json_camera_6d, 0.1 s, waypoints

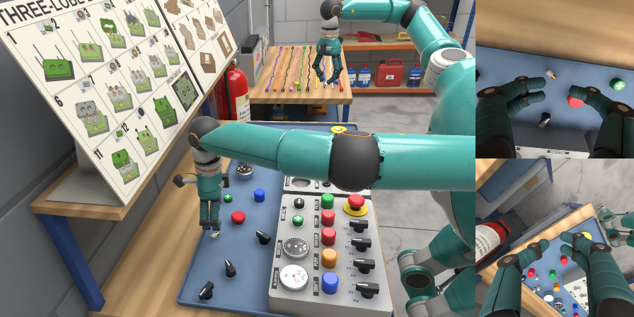R 323 -292 1230, 7 84 54, 75 31 -58, 16, tips 0 -17 146, 12 16 147, -12 16 147. L -55 147 814, 5 84 54, 10 -54 83, 32, tips 0 29 130, 12 -20 131, -12 -21 131. Base. Camera 1435, -8 -84 -54
{"right": {"position": [0.323, -0.292, 1.230], "rotation": [0.658, -0.451, 0.603, 0.749, 0.314, -0.583], "gripper": 0.016, "thumb": [0.000, -0.017, 0.146], "index": [0.012, 0.016, 0.147], "middle": [-0.012, 0.016, 0.147]}, "left": {"position": [-0.055, 0.147, 0.814], "rotation": [-0.994, -0.012, 0.108, 0.097, -0.543, 0.834], "gripper": 0.032, "thumb": [0.000, 0.029, 0.130], "index": [0.012, -0.020, 0.131], "middle": [-0.012, -0.021, 0.131]}, "base": [0.000, 0.000, 0.000]}

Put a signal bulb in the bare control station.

{"right": {"position": [0.324, -0.293, 1.230], "rotation": [0.658, -0.451, 0.603, 0.749, 0.314, -0.583], "gripper": 0.016, "thumb": [0.000, -0.017, 0.146], "index": [0.012, 0.016, 0.147], "middle": [-0.012, 0.016, 0.147]}, "left": {"position": [-0.059, 0.148, 0.812], "rotation": [-0.997, -0.008, 0.080, 0.071, -0.539, 0.839], "gripper": 0.025, "thumb": [0.000, 0.024, 0.130], "index": [0.012, -0.017, 0.131], "middle": [-0.012, -0.018, 0.131]}, "base": [-0.001, 0.000, 0.000]}
